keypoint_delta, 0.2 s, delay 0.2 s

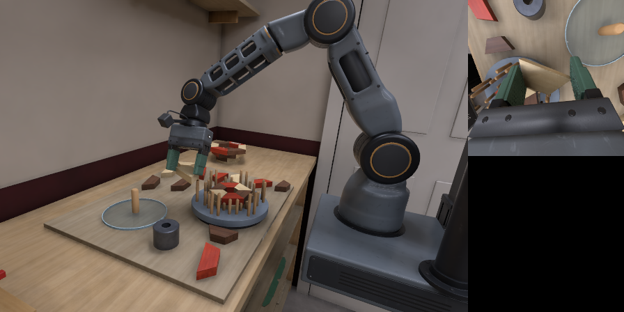R -107 225 621, -11 92 -38, -95 2 32, 64. Base. Camera 373, 2 29 96, 100 -7 0

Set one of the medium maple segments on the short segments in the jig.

R570519516531490506542487439 B500500500
